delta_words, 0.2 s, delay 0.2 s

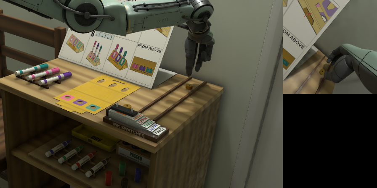R 213 460 1205, -1 100 0, 41 0 91, 34, tips 20 30 148, 31 83 150, 8 83 149, -13 49 80. Camera 537, 4 43 90, 100 -9 0

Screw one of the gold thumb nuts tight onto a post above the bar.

R left 1 down 29 open 1t500499500m500500500r500499499
